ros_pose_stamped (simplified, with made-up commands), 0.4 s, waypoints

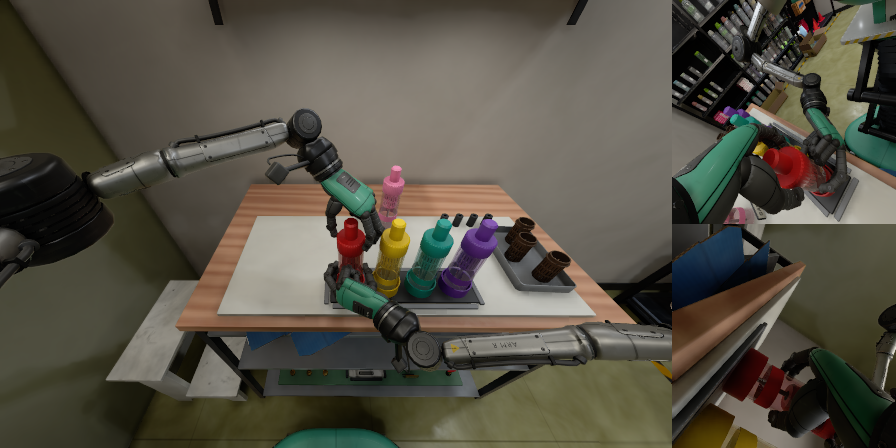R 437 -35 97, 99 0 -12, 0 100 -1, 50, tips 14 15 124, 24 80 125, 6 80 125, -10 43 56, -22 41 51. L 444 -30 195, 0 -1 -100, 44 90 0, 57, tips 18 -11 124, 25 -83 125, 7 -82 126, -10 -43 57, -22 -42 51. Base. Head 0 38. Camera 117 0 522, 75 0 -67, 0 -100 0
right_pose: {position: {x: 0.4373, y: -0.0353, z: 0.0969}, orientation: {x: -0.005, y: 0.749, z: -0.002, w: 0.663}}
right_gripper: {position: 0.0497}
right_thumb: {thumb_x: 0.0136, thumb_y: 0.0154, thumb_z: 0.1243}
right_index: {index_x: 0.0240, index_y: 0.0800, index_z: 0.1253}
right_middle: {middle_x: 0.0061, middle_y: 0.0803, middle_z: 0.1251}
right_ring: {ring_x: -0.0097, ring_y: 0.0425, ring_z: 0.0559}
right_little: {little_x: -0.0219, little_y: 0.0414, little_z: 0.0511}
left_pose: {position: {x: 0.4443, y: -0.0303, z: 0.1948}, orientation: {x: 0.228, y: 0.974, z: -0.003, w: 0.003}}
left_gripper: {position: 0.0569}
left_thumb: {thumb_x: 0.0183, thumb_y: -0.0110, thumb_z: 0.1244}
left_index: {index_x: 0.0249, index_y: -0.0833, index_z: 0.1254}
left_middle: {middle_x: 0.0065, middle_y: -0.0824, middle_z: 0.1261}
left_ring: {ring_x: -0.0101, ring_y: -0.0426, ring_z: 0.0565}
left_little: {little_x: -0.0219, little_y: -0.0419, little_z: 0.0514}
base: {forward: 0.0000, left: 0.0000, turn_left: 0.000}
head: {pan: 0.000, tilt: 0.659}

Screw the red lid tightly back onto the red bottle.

right_pose: {position: {x: 0.4387, y: -0.0368, z: 0.0968}, orientation: {x: -0.003, y: 0.748, z: -0.001, w: 0.663}}
right_gripper: {position: 0.0351}
right_thumb: {thumb_x: 0.0205, thumb_y: 0.0574, thumb_z: 0.1103}
right_index: {index_x: 0.0218, index_y: 0.0555, index_z: 0.1203}
right_middle: {middle_x: 0.0052, middle_y: 0.0553, middle_z: 0.1171}
right_ring: {ring_x: -0.0099, ring_y: 0.0421, ring_z: 0.0562}
right_little: {little_x: -0.0214, little_y: 0.0411, little_z: 0.0518}
left_pose: {position: {x: 0.4447, y: -0.0299, z: 0.1939}, orientation: {x: 0.298, y: 0.955, z: -0.002, w: -0.001}}
left_gripper: {position: 0.0627}
left_thumb: {thumb_x: 0.0147, thumb_y: -0.0065, thumb_z: 0.1245}
left_index: {index_x: 0.0236, index_y: -0.0875, index_z: 0.1254}
left_middle: {middle_x: 0.0063, middle_y: -0.0875, middle_z: 0.1256}
left_ring: {ring_x: -0.0100, ring_y: -0.0404, ring_z: 0.0640}
left_little: {little_x: -0.0212, little_y: -0.0391, little_z: 0.0591}
base: {forward: 0.0001, left: 0.0001, turn_left: 0.000}
